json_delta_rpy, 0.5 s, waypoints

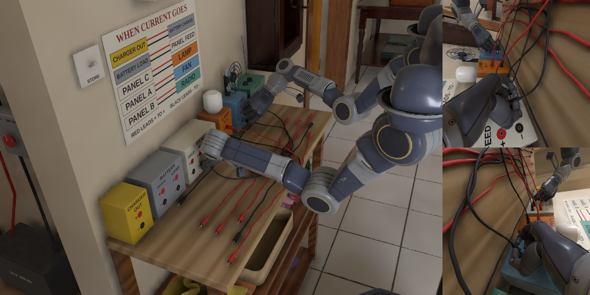R 645 -302 28, 62 5 -78, -7 100 0, 1, tips 19 35 106, 20 58 108, 6 46 63, -10 43 56, -22 42 51. L 648 8 28, 61 -3 -79, 4 100 0, 0, tips 17 -36 106, 21 -57 108, 7 -46 62, -10 -43 55, -22 -42 50. Base. Camera 61 919 757, 43 -74 -52, -88 -46 -7

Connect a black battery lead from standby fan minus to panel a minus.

{"right": {"position": {"x": -1.2, "y": -0.9, "z": 1.6}, "rotation": {"roll": 0.0, "pitch": -0.3, "yaw": -0.3}, "grip": 0.00, "thumb": {"thumb_x": 1.4, "thumb_y": 18.8, "thumb_z": -11.6}, "index": {"index_x": 2.5, "index_y": -18.4, "index_z": -12.9}, "middle": {"middle_x": 0.0, "middle_y": 0.0, "middle_z": 0.1}, "ring": {"ring_x": -0.5, "ring_y": 0.6, "ring_z": -0.6}, "little": {"little_x": 0.3, "little_y": 0.0, "little_z": 0.1}}, "left": {"position": {"x": -4.4, "y": 0.1, "z": -0.8}, "rotation": {"roll": 0.0, "pitch": 0.0, "yaw": 0.3}, "thumb": {"thumb_x": 1.9, "thumb_y": -10.5, "thumb_z": -5.4}, "index": {"index_x": -0.1, "index_y": 10.1, "index_z": -5.9}, "middle": {"middle_x": 0.0, "middle_y": 0.4, "middle_z": -0.2}, "ring": {"ring_x": -0.2, "ring_y": -0.1, "ring_z": 0.6}, "little": {"little_x": 0.4, "little_y": 0.0, "little_z": 0.2}}, "base": {"forward": -0.1, "left": 0.0, "turn_left": 0.0}}
